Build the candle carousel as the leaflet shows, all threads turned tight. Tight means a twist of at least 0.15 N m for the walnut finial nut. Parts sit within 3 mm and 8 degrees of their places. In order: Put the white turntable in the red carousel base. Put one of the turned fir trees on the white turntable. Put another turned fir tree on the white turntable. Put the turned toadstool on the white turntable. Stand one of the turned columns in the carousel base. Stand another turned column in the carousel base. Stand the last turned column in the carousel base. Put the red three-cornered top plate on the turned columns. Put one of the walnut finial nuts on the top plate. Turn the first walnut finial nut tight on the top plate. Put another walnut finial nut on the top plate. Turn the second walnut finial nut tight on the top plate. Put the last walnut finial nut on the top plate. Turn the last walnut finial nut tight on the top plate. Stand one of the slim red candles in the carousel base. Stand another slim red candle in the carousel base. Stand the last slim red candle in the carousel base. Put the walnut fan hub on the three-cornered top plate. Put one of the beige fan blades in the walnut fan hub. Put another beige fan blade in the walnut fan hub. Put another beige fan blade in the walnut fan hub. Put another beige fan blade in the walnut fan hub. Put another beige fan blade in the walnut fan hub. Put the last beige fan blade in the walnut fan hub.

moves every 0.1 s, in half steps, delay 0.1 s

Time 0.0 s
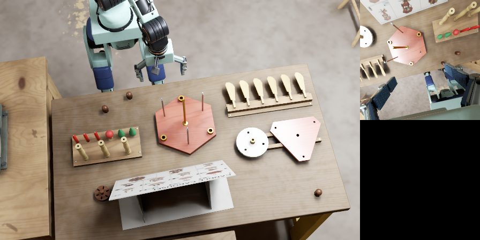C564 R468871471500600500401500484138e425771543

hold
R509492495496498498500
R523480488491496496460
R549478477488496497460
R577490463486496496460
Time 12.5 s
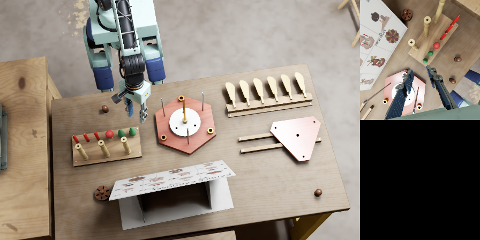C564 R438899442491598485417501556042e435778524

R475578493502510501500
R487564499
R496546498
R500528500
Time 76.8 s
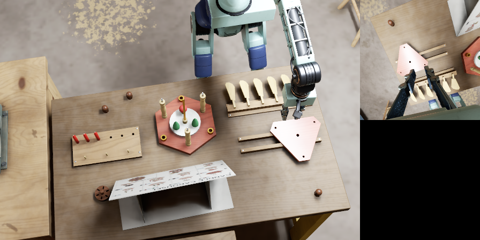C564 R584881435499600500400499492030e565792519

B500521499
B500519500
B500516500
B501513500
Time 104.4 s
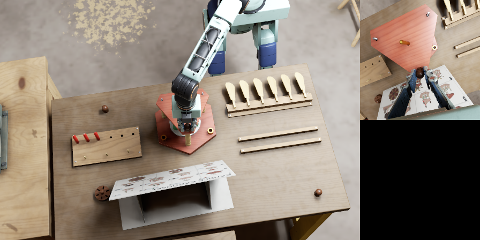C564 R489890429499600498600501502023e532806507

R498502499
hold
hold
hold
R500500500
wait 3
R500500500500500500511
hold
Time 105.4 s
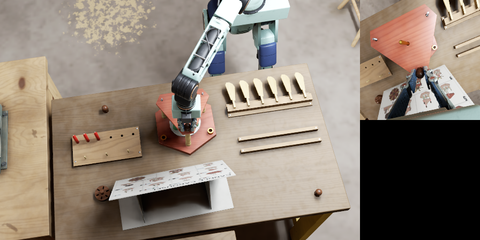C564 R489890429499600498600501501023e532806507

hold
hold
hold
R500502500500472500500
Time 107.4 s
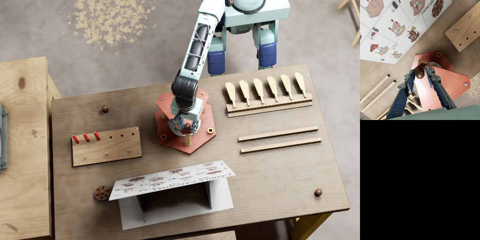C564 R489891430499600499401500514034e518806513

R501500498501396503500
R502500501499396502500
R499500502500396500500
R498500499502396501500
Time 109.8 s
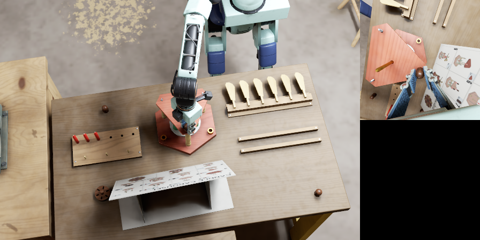C564 R489891430499600499553500415023e508810516

R500502500498608499500
R500502500499608497500
R500502500499608497500
R500502500498608499500
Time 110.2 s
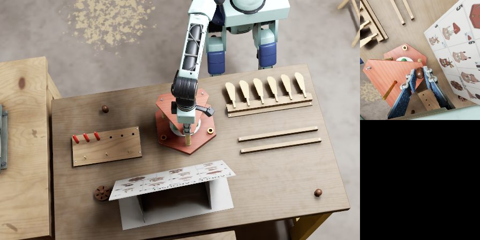C564 R489891429499600499485499401023e511809515

R500502500498608499500
R500502500498608499500
R500502500498608499500e512494498
R500502500498606499500
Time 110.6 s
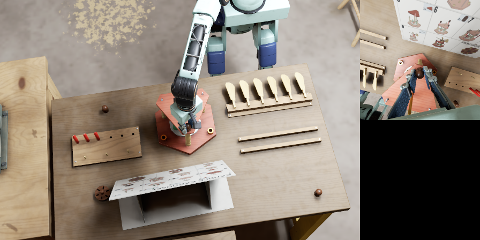C564 R489891429499600499412499452023e515807513

R500502500498608499500
R500502500498610499500
R500502500498610499500
R500504500498608499500
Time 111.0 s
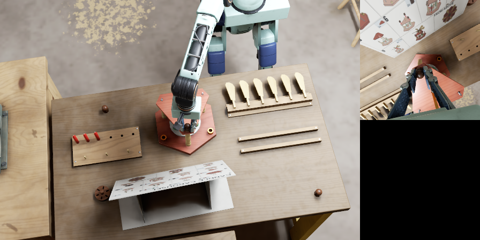C564 R489891429499600499405499530023e519806512

R500504500499608497500
R500504500499608497500
R500504500499606497500
R500504500499608497500
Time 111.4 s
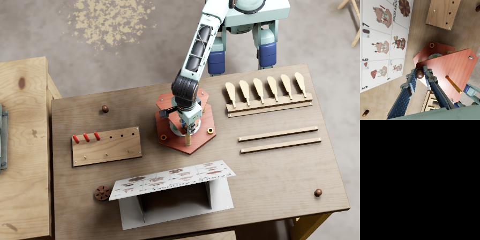C564 R489891429499600499447500585023e522806511

R500504500499606497500
R499504502499606497500
R499504502498610499500e511498494
R499504502498608499500
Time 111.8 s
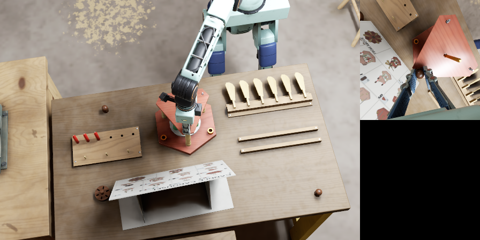C564 R489891429499600499524501597023e526806509

R499504502499608497500
R499504502501608498500
R499504502500608500500
R499504502500610500500
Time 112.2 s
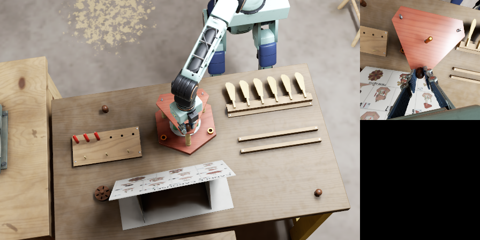C564 R489891429499600498592501540023e531806507

R499504502501606498500
R499504502501578498500
R499504502501538498500
hold
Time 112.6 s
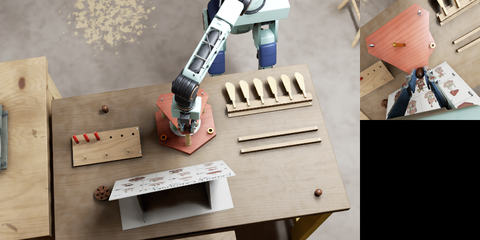C564 R489891429499600499599501485023e534807506

hold
R499504502500498500511
hold
hold
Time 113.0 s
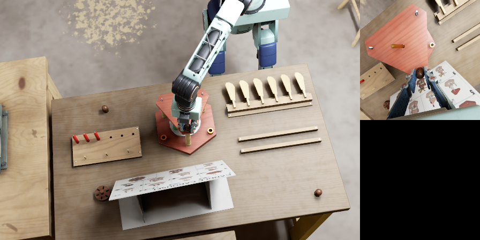C564 R489891429499600499599501484032e534807506

hold
R500500500501490498500
R500500500500452500500
R500500500500414500500
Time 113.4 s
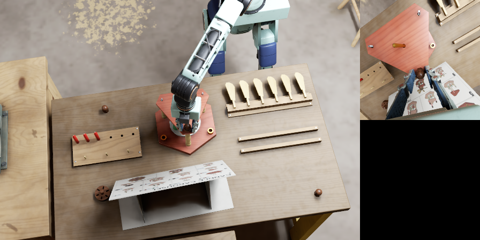C564 R489891430499600499600501499034e533807506

R500498500499396502500
R498498499499394502500
R500498500501396503500
R500498500502394501500
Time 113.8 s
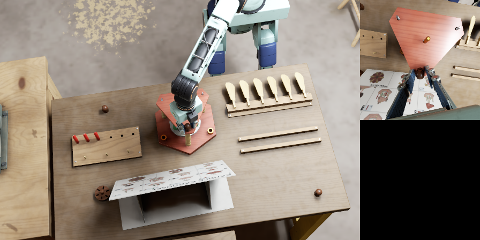C564 R489891430499600499572502570034e529806508

R501500498500396500500e476498511
R500500500500396500500
R500498500499396502500
R500500500499394502500
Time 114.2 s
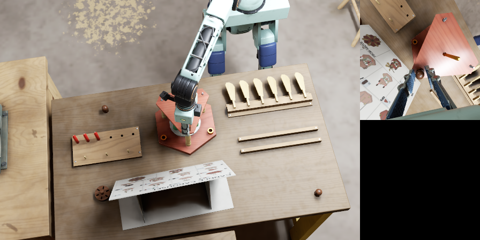C564 R489891429499600499501501600034e525805510

R500500500502396501500
R500500500502396501500
R501500498500398500500
R500500500499394502500
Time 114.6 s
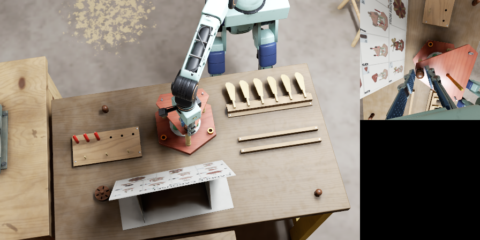C564 R489891429499600499430500572034e522806511

R500500500499394502500
R500500500502394501500
R500500500502396501500
R500500500499398502500
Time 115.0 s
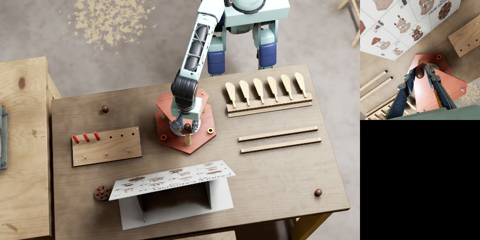C564 R489891429499600499400499501034e518806512

R502500501499396502500
R500500500502396501500e477510508
R500500500502396501500
R498500499500396500500
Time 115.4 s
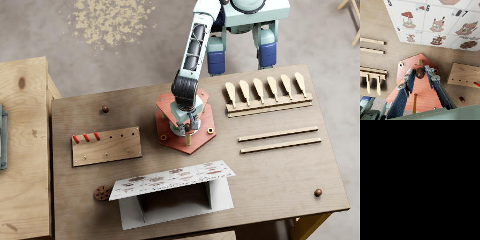C564 R489891429499600499422499438034e515807514

R500498500499394502500
R500500500501396503500
R503500499501396503500
R501500498500396500500
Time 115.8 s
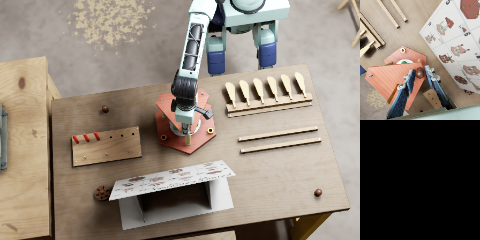C564 R489891429499600499499499400034e511808515

R500500500500396500500
R499500502502406501500
R500500500501442503500
R501500498500480500500
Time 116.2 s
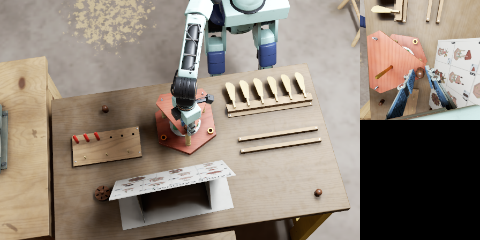C564 R489891430499600499556500417034e508810516

hold
R500500500500500500466
hold
R500500500
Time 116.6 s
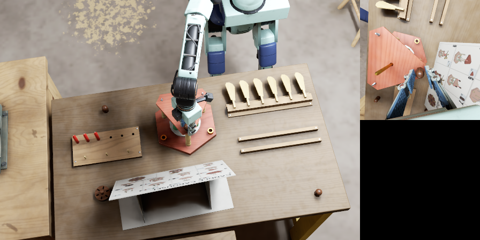C564 R489891429499600499560500420024e508810516

hold
hold
hold
R500500500498510499500
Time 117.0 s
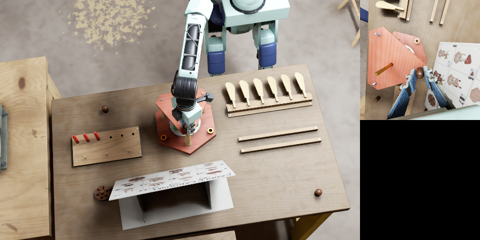C564 R489891429499600499560500420023e508810516

R500500500498548499500
R500502500498586499500
R500502500499604497500e510496498
R500502500499604497500
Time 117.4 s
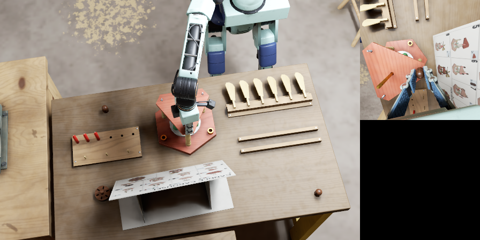C564 R489891429499600499520499402023e510809515

R500502500498604499500
R500502500498606499500
R500502500498604499500
R500502500498604499500
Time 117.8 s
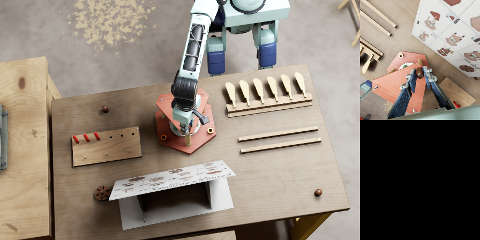C564 R489891429499600499437499422023e514808514

R500502500498606499500
R500502500498604499500
R500502500498606499500
R500502500498604499500e510494498
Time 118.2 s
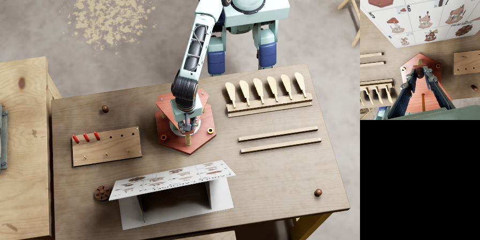C564 R489891429499600499401499490023e518807513

R500504500498606499500
R500504500498604499500
R500504500499606497500
R500504500499604497500
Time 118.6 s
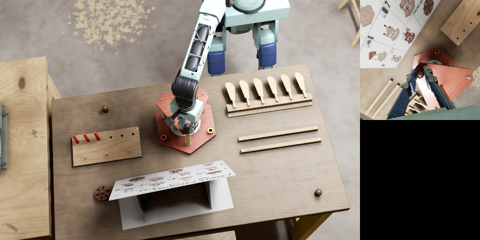C564 R489891429499600499423500564023e521806511

R500504500499604497500
R500504500499604497500
R500504500499604497500
R499504502499604497500
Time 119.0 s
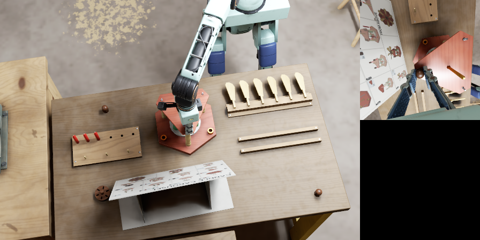C564 R489891429499600499490501600023e525806510

R499504502499604497500
R499504502498606499500
R499504502500606500500
R499504502501606498500
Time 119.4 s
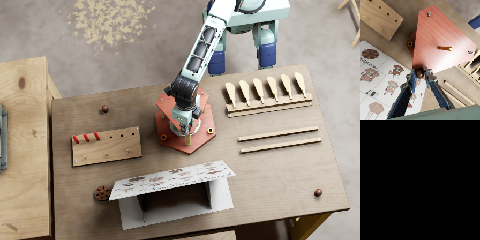C564 R489891429499600499556501583023e528806508

R499504502499604497500
R499504502500606500500e510502496
R499504502501606498500
R499504502501594498500
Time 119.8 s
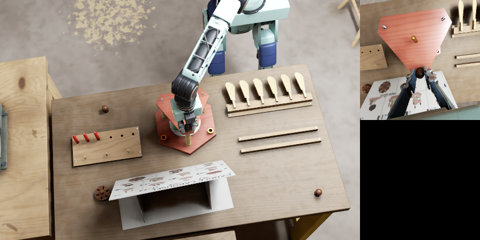C564 R489891429499600498600501509023e532806507

R499504502500556500500
hold
hold
R497504501501500498511
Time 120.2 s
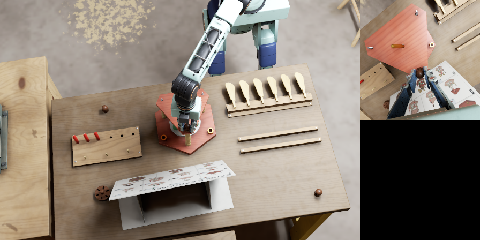C564 R489891429499600498599501484023e533807506

hold
R499504502500498500500
hold
R500500500
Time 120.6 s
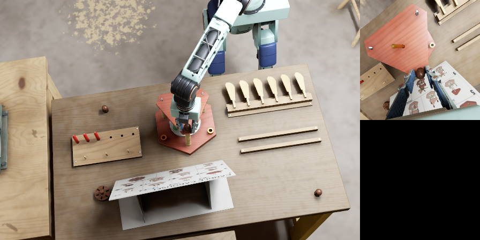C564 R489891430499600498599500484034e533807506

R498500499500472500500
R500500500502430501500
R500500500501404503500
R501500498499398502500
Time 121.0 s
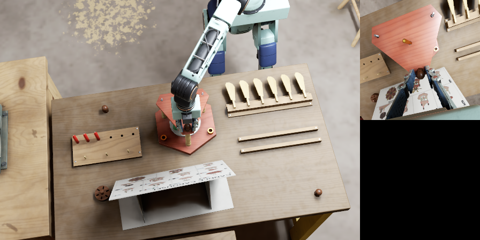C564 R489891430499600499598501518034e531807507

R500498500500396500500
R500498500500396500500
R501500498499396502500
R501500498499396502500
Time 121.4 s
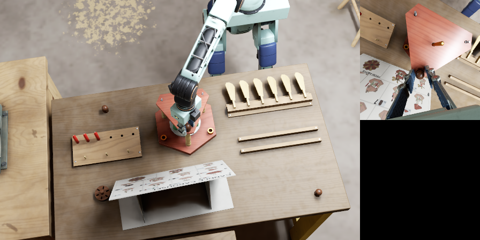C564 R489891429499600499549502587034e528806509

R500500500502394501500
R499500502502394501500
R500500500500396500500
R500498500500394500500
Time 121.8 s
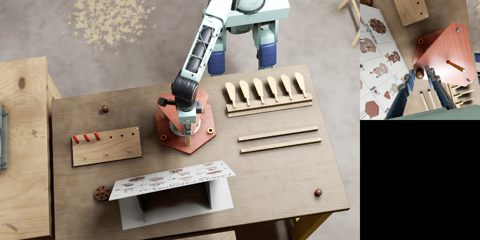C564 R489891429499600499473501596034e524806510

R500500500499396502500
R501500498499394502500
R500500500502394501500
R500500500502396501500e475506507
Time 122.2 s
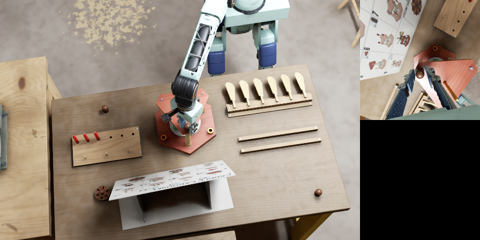C564 R489891429499600499413500549034e521806512

R500500500500394500500
R500498500499396502500
R500500500499396502500
R501500498502396501500
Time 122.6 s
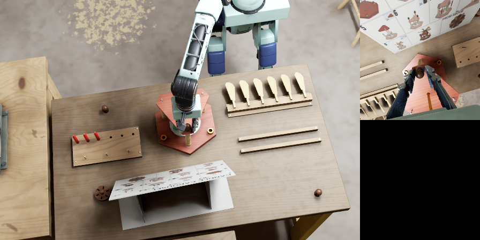C564 R489891429499600498404499472034e516806514

R499502502502398501500
R502502501500394500500
R500500500499394502500
R500498500501396503500
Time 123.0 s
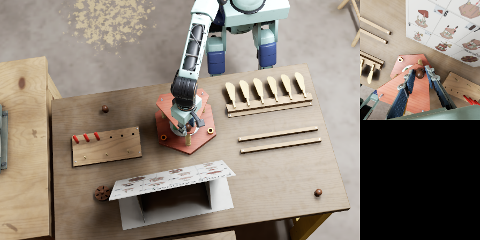C564 R489891429499600499452498412034e513808515

R500500500501398503500
R501500498500398500500
R500500500500394500500
R500500500501396503500
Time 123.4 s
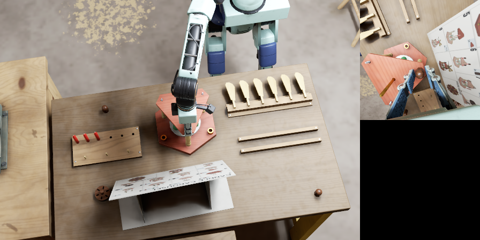C564 R489891429499600499518499402034e510809515

R500500500501424503500e482510506
R500500500500466500500
hold
R500500500500500500466
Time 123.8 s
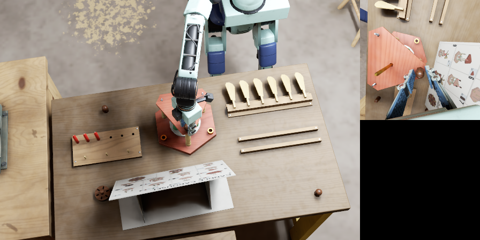C564 R489891430499600499559500419034e507811516

hold
hold
hold
hold
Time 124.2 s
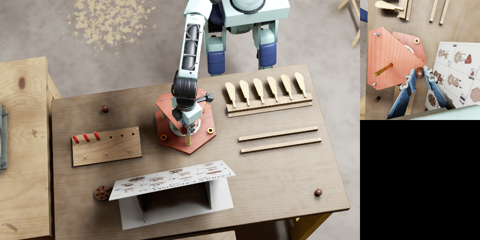C564 R489891429499600499559500419023e507811516

hold
hold
R500500500498528499500
R500500500499570497500
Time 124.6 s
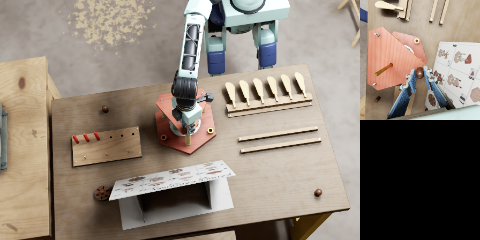C564 R489891430499600499552500415023e507810516

R500500500499596497500
R500502500499602497500
R500502500498604499500
R500502500498604499500
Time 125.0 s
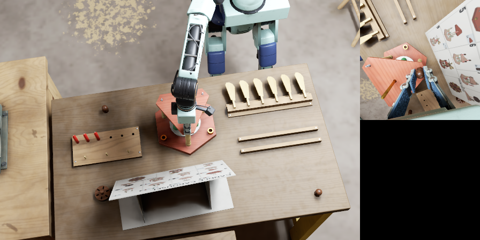C564 R489891429499600499481499402023e511809515

R500502500498606499500
R500502500498606499500
R500502500498604499500
R500502500498604499500
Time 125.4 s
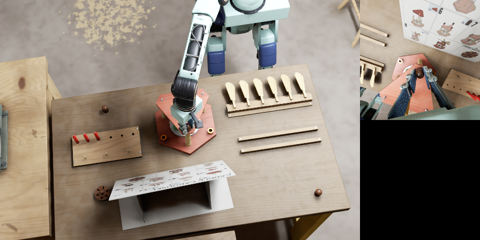C564 R489891429499600500423499437023e514808514

R500502500498604499500
R500502500498604499500
R500502500498606499500
R500502500498606499500e510496498
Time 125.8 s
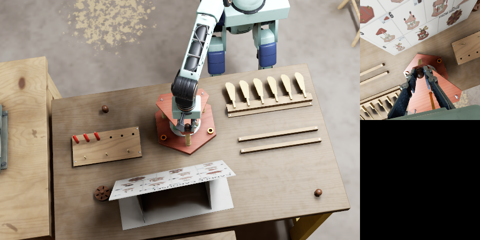C564 R489891429499600499402499519023e519806512

R500502500499606497500
R500504500499604497500
R500504500499606497500
R500504500499602497500
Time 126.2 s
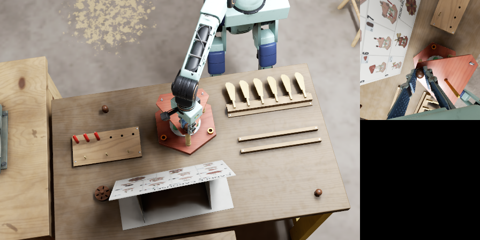C564 R489891429499600499445500584023e522806511

R500504500499602497500
R499504502499606497500
R499504502499604497500
R497504501498604499500
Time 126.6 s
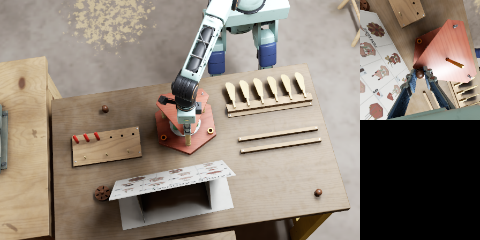C564 R489891429499600499520501598023e526806509

R499504502500604500500
R499504502501604498500
R499504502499606497500
R499504502500606500500
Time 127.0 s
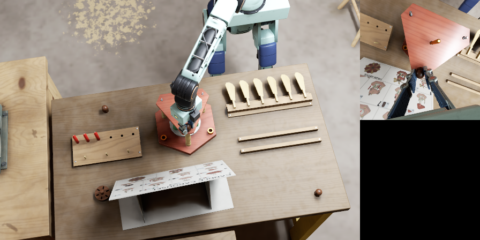C564 R489891429500600498583501556023e530806508

R499504502501604498500
R499504502501604498500
R499504502501578498500
R499504502503534499500
